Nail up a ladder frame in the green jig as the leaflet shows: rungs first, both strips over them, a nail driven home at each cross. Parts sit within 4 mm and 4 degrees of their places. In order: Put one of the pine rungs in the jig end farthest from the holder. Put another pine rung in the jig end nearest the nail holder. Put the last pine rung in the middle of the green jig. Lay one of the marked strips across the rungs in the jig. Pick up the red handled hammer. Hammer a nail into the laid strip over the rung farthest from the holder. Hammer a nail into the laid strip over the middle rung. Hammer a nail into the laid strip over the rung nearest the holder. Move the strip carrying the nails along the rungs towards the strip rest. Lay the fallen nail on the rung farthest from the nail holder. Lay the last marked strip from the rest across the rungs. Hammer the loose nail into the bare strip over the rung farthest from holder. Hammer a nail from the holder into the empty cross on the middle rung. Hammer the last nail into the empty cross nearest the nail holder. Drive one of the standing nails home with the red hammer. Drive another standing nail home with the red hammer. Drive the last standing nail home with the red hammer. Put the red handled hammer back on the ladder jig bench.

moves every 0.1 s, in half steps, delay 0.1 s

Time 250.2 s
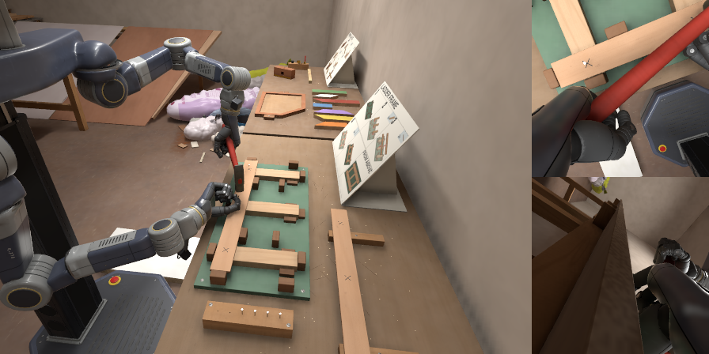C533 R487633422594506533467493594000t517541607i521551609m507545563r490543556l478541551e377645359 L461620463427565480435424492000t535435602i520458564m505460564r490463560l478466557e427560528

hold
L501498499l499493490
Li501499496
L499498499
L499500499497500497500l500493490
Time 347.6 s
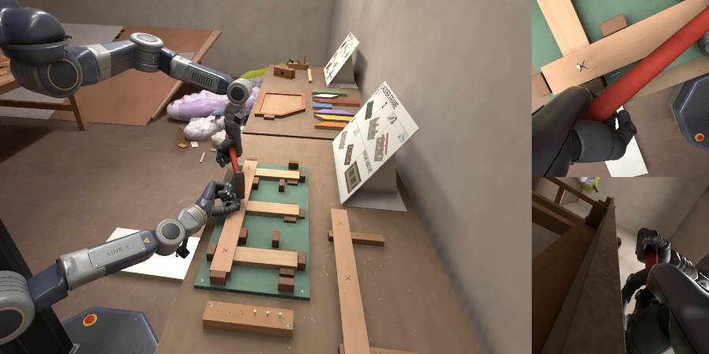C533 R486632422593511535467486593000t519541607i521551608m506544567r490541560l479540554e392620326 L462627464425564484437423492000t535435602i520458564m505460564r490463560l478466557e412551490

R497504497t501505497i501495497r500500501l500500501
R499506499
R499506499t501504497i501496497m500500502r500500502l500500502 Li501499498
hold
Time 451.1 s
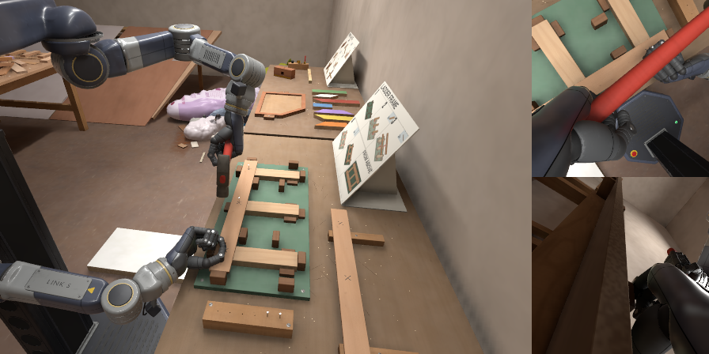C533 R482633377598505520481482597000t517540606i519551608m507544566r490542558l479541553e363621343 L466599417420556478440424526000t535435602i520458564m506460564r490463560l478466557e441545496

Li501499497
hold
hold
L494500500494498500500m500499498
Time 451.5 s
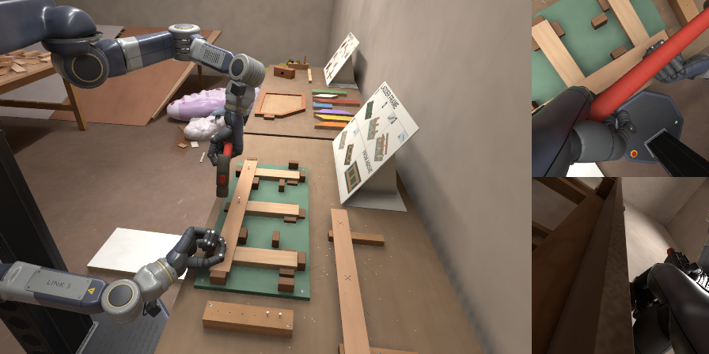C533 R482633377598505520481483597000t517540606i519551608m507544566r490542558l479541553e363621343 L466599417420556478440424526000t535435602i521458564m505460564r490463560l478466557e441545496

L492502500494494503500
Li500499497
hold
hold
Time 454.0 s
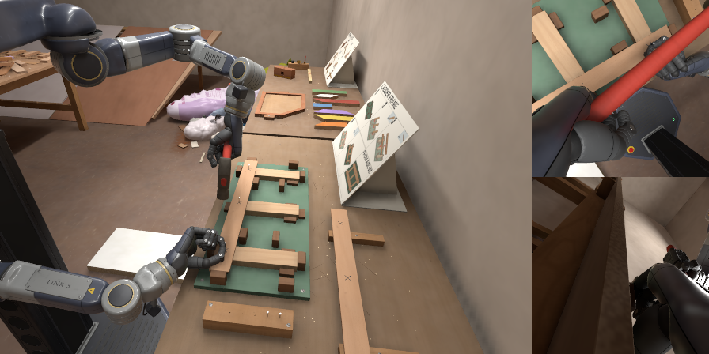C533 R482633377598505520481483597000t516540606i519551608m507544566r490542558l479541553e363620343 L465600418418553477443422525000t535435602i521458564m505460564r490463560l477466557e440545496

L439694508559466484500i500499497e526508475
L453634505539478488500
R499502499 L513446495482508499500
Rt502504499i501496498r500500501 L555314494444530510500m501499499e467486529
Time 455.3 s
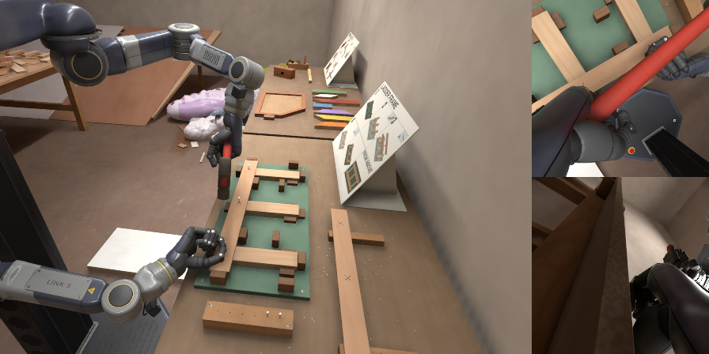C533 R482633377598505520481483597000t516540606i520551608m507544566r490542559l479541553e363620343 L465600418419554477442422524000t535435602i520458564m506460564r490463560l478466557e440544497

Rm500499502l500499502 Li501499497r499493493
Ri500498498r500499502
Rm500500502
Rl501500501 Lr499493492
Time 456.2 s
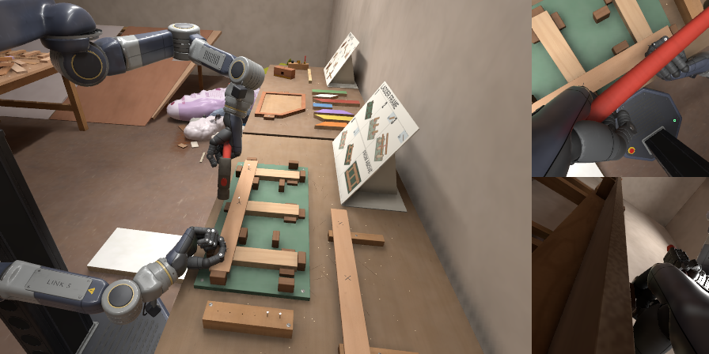C533 R482633377598505520481483597000t516540606i519551608m507543570r490541562l478540556e363620343 L465600418419554477442422524000t535435602i521458564m505460564r490463560l478466557e440544497

R499500499499500499500i501497498 Lm501499498
R499498499496500499500
R499498499494500500500m500500499r500500499 Li499499497
R499498499494498500500l501500499
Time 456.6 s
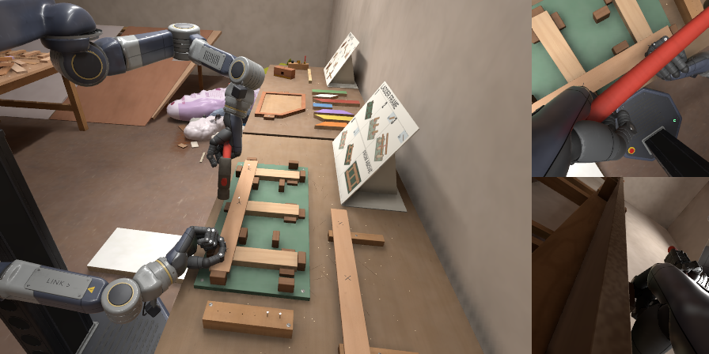C533 R482633377598505520481485597000t516540606i520551608m507543570r490541562l478540556e363620343 L465600418419554477442422524000t535435602i521458564m506460564r490463560l478466557e440544497

hold
hold
hold
L494512503503496494500i500499496m499499498
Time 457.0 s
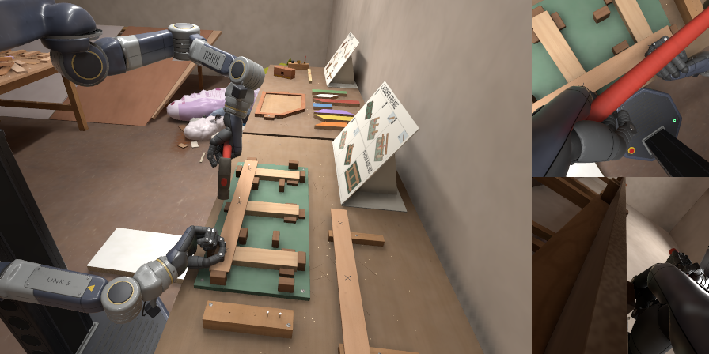C533 R482633377598506521480487597000t516540606i520551608m507543569r490541562l479540556e363620343 L465600418419554477442422524000t535435602i520458564m506460564r490463560l478466557e440544497

L490530507510492493500
L488544510517490491500
L485552513522488488500i501499496e497486500
Re500504506 L485554513521486487500e497486500
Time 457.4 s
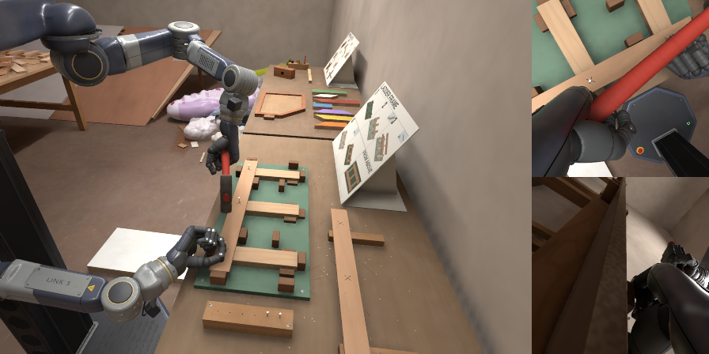C533 R482633377598506521480487597000t517540606i520551608m507543569r490541562l479540556e363620343 L463608420423560479437423511000t535435602i520458564m505460564r490463560l478466557e440544497

L486550512520488488500m500498498e500494500
L489542506511492491500e503500497
R497500500 L492536500503496494500
L496526499
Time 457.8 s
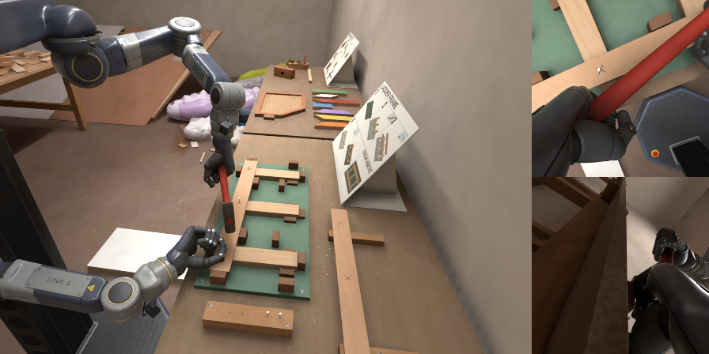C533 R482633377598506521480487597000t517540606i520551608m507543569r490541562l479540556e363621344 L461620423428567482433426495000t535435602i521458564m505459564r490463560l478466557e441541496

L496520499
L496516499m501499498
L497512497i500499497r500493491
L497506497
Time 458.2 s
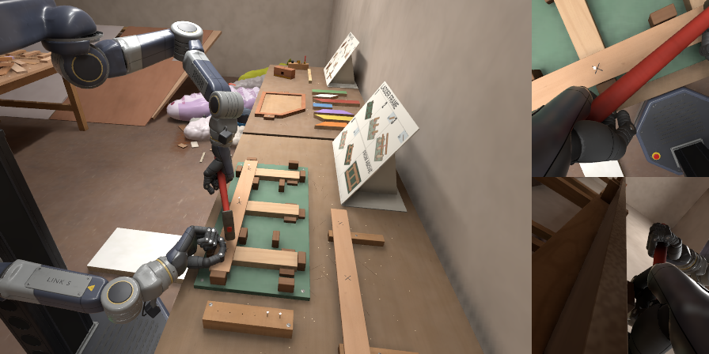C533 R482633377598506521480487597000t517540606i520551608m507543569r490541562l479540556e363621344 L460625423428567482432426495000t535435602i521458564m506459564r490463560l478466557e441544496

Lm500499497
hold
Li499499496r499493492
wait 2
L496498502497500497500
L493498504
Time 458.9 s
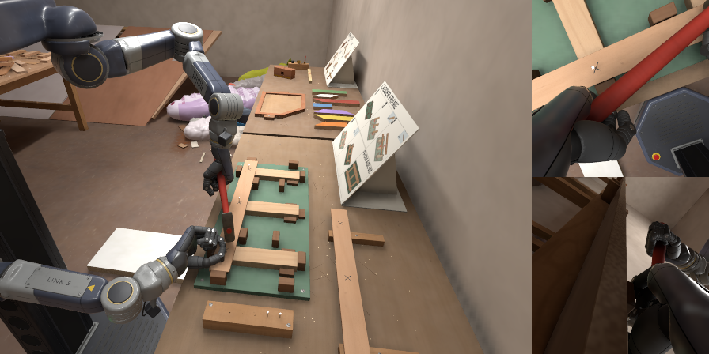C533 R482633377598506521480487597000t517540606i520551608m507543569r490541562l479540556e363621344 L460626422428567482432427495000t535435602i520458564m506460564r490463560l478466557e441545496

L492500503m499499498
L493502499i500499497
hold
hold
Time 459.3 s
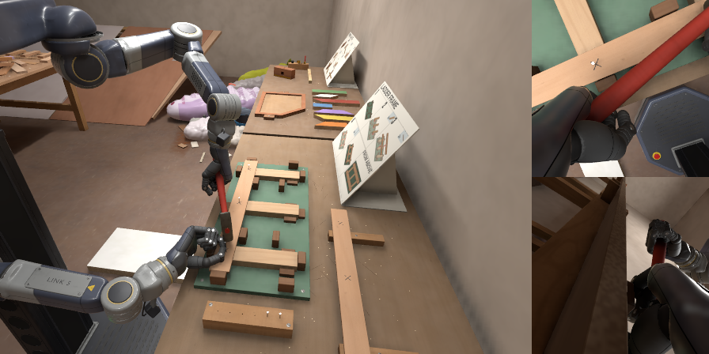C533 R482633377598506521480487597000t517540606i520551608m507543569r490541562l479540556e363621344 L459626423428567482432427495000t535435602i520458564m505460564r490463560l478466557e441545496

Li501499496
hold
Lm500499498
Lr499493492
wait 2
L497496497m501498498
L497496494i500499497
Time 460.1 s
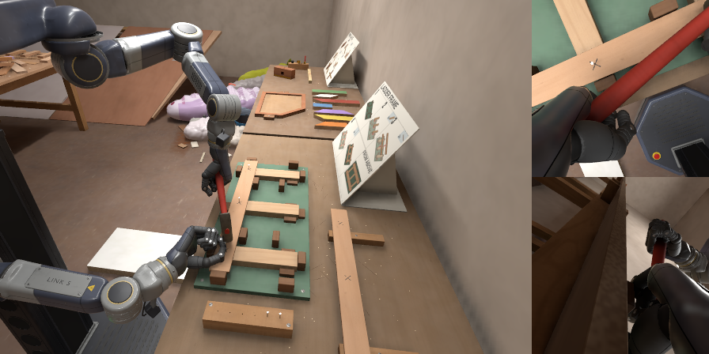C533 R482633377598506521480487597000t517540606i520551608m507543569r490541562l479540556e363621344 L459626423428567482432427495000t535435602i521458564m505460564r490463560l478466557e441545496

hold
hold
Lm500499498
hold
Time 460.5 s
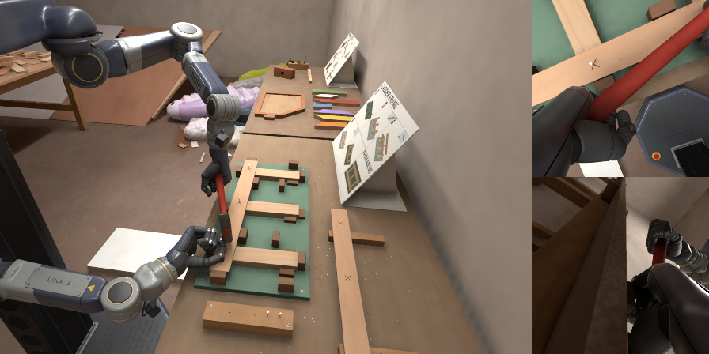C533 R482633377598506521480487597000t517540606i520551608m507543569r490541562l479540556e363621344 L458626423428567482432427495000t535435602i521458564m506460564r490463560l478466557e441545496

Li499499496
hold
Lm499499498
hold
L498498496
hold
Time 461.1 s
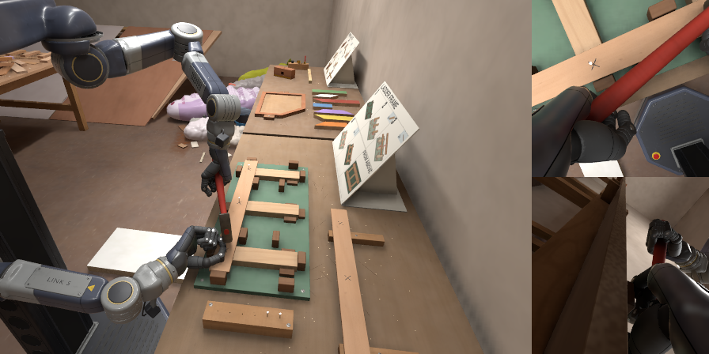C533 R482633377598506521480487597000t517540606i520551608m507543569r490541562l479540556e363621344 L458626423428567482432427495000t535435602i520458564m505460564r490463560l478466557e441545496

Li500499497m500499498
L499496499
L499490501i501499497
L502482504
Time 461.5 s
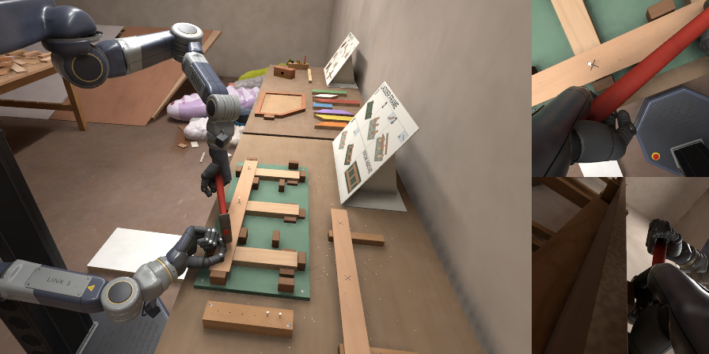C533 R482633377598506521480487597000t517540606i520551608m507543569r490541562l479540556e363621344 L458626422428567482432427495000t535435602i520458564m505460564r490463560l478466557e441545496

L503468503
L503452500i500499496e488476510
L506438494490506499500e486478512
L512432490480510500500m501499498e487490507
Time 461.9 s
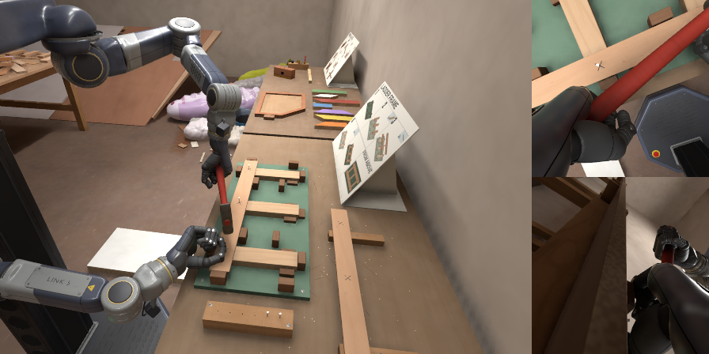C533 R482633377598506521480487597000t517540606i520551608m507543569r490541562l479540556e363621344 L459618423428567482432427496000t535435602i521458564m505460564r490463560l478466557e440542497

L518440487475512503500
L521448484472514503500
L518454481472514503500m500499498
L515460484475512503500
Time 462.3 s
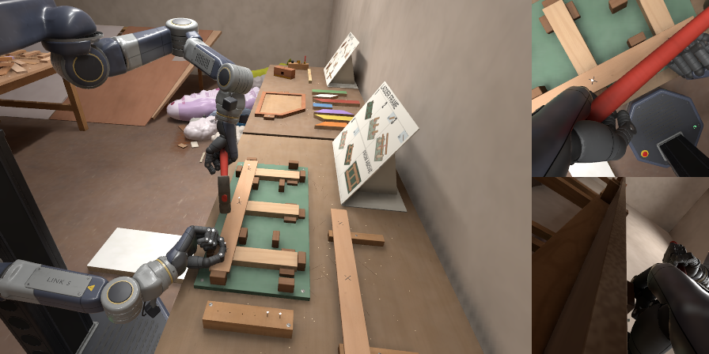C533 R482633377598506521480487597000t517540606i520551608m507543569r490541562l479540556e363621344 L463606420424561479435425515000t535435602i521458564m506460564r490463560l478466557e439541498

L511468488480510503500l499493490
L505478491486508500500r499493493
L503488494490504499500
hold
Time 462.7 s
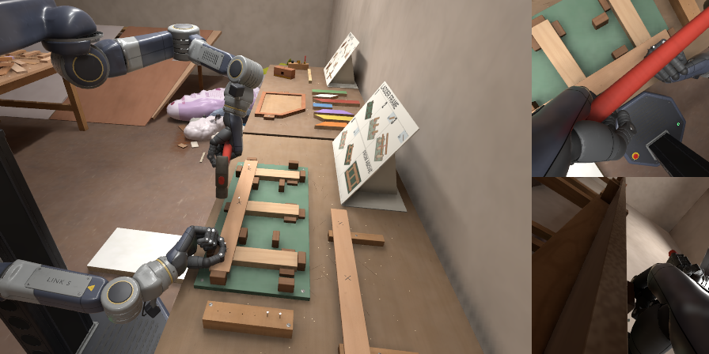C533 R482633377598506521480487597000t517540606i520551608m507543569r490541562l479540556e363621344 L466600418421557478439426527000t535435602i521458564m506460564r490463560l477466557e440545497

Ll500493490
Lm499499498
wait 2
L494496497499496501500m500499498r500493492
L490494496500494503500e497494503
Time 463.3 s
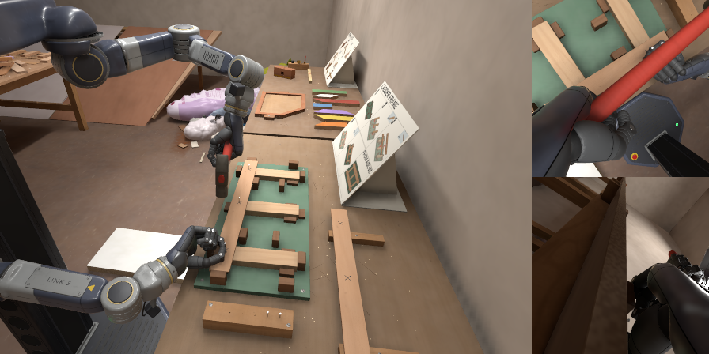C533 R482633377598506521480487597000t517540606i520551608m507543569r490541562l479540556e363621344 L466600417421556477439425527000t535435602i521458564m505460564r490463560l478466557e440545497

L490494496500496503500e497494503
L494496497499498501500e497500503
L496496499r499493492e497504503
L499496499496500499500e494504506
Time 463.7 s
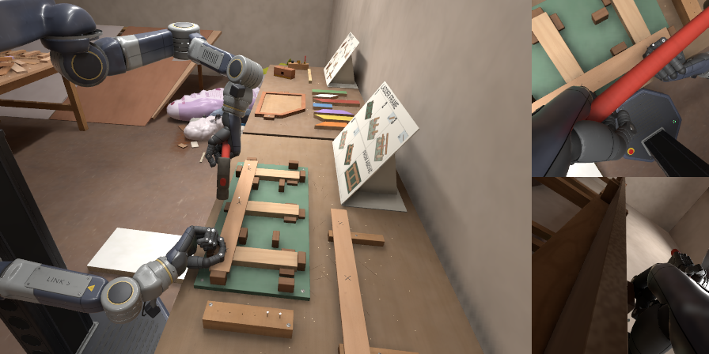C533 R482633377598506521480487597000t517540606i520551608m507543569r490541562l479540556e363620344 L464599417419554476441423523000t535435602i521458564m505460564r490463560l478466557e440544497

Le494504506
Re499508499
Li499499497
Lm501499498
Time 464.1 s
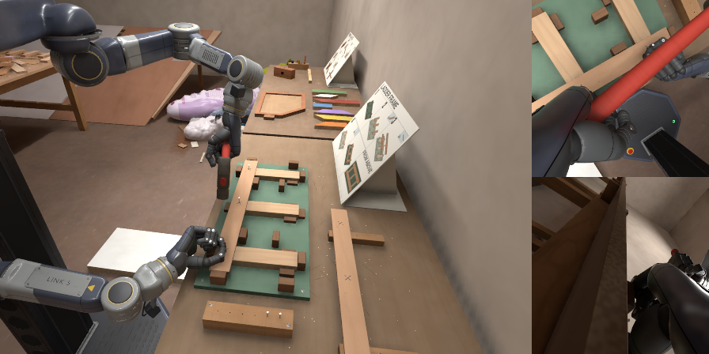C533 R482633377598506521480487597000t517540606i520551608m507543569r490541562l479540556e363620344 L464600417419554476441423524000t535435602i521458564m505460564r490463560l478466557e440544497

hold
hold
L466598504528482491500m500499498e501498499
L437698509562466484500i500499497e528502474
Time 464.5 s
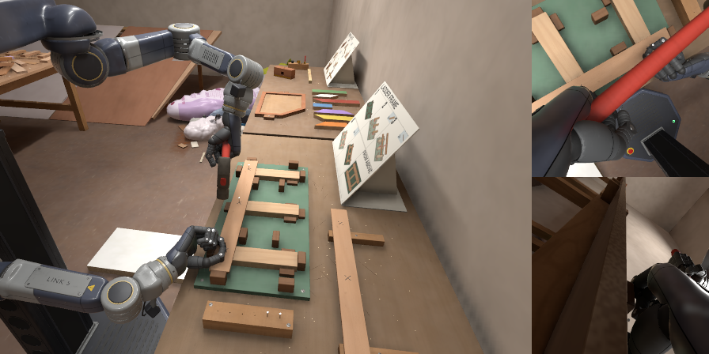C533 R482633377598506521480487597000t517540606i520551608m507543569r490541562l479540556e363621344 L464602417420556476440423520000t535435602i520458564m506460564r490463560l478466557e440544497

L445656508548476488500l500493490e533506468
L506470497489504497500i501499497e488494510
L554324493445528508500i501498497r499493492e460492539
Re500496500 L551326490444528507500m499499498e474496525
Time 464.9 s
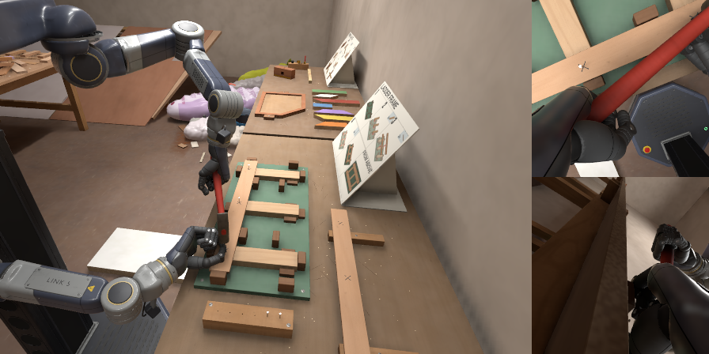C533 R482633377598506521480487597000t517540606i520551608m507543569r490541562l479540556e363621343 L459616418424561479437422503000t535435602i521458564m506460564r490463560l478466557e443544494

Rt500502499i500498499 L520416497469514504500
L501482499490504502500
L500494497
Lm500499498
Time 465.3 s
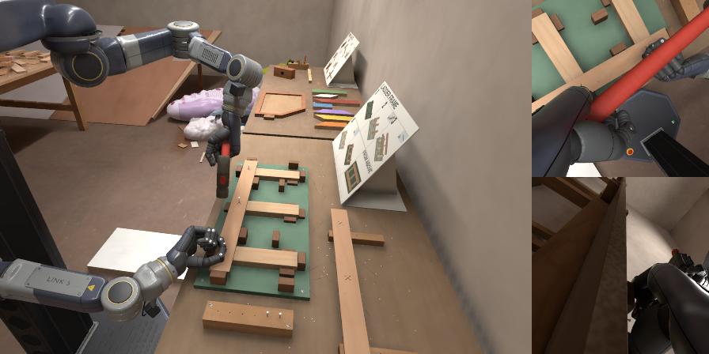C533 R482633377598506521480487597000t517540606i519551608m507543569r490541562l479540556e363621344 L464599417419554476441423524000t535435602i521458564m505460564r490463560l478466557e440543497

hold
hold
R497498500497500503500
R497496500494500506500 L499498499
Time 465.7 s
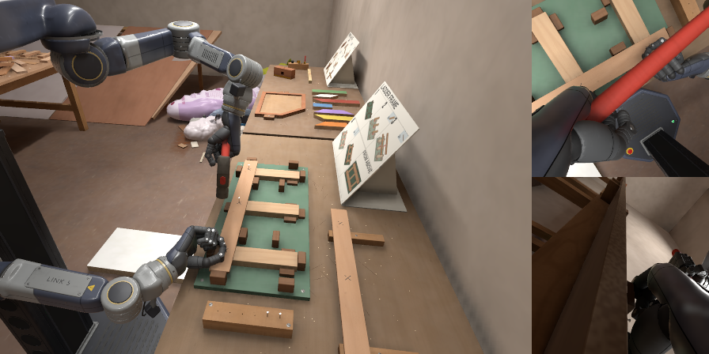C533 R482633377598506521480487597000t517540606i519551608m507543569r490541562l479540556e363621344 L464599417419554476441423524000t535435602i521458564m505460564r490463560l478466557e440543497

R497496500493500510500
R499496499493500510500
R497498497
R499500499499500501500
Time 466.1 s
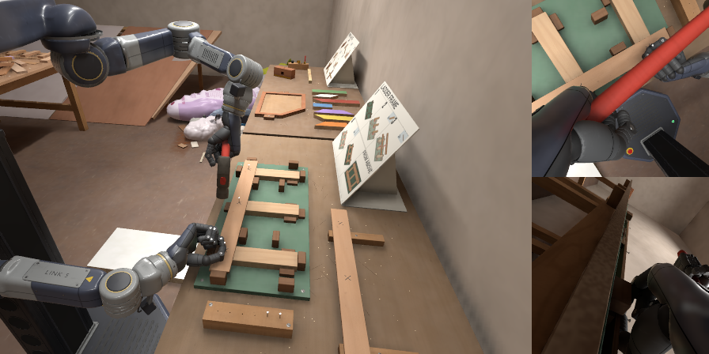C533 R482633377597514520481491598000t517540606i519551608m507543569r490541562l479540556e363621343 L464599417419554476441423524000t535435602i521458564m505460564r490463560l478466557e440543497

R497502500
hold
hold
L496502499498502496500m501499498
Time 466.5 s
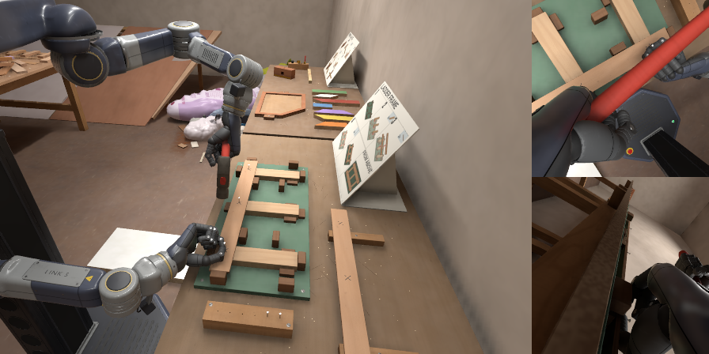C533 R482633377597514520481491598000t517540606i519551608m507543569r490541562l479540556e363620343 L464599417419554476441423524000t535435602i521458564m505460564r490463560l478466557e440543497

L493504499
L496502499
L499500499497500497500
L499498499
